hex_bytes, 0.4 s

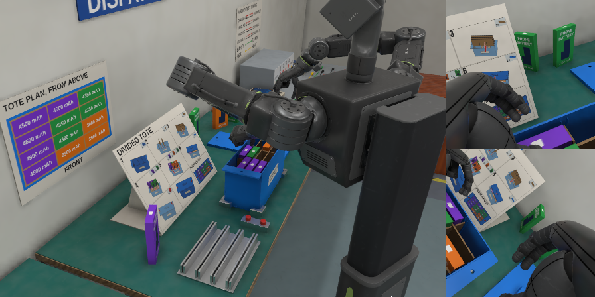R 240 535 1430, -1 100 0, -100 -1 7, 36, tips 12 15 105, 20 64 105, 5 64 106, -8 34 55, -18 32 50. L 85 651 1279, 19 86 48, 92 2 -38, 36, tips 13 -15 104, 20 -63 106, 5 -63 106, -8 -33 51, -18 -32 47. Base. Camera 839, 1 47 88, 100 -2 0

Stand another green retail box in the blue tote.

8008008008008008008CC80080080080080080080080080080080080080080080083F7F679A8008008008CB80080080080080080080080080080180380F7FE805816800800800
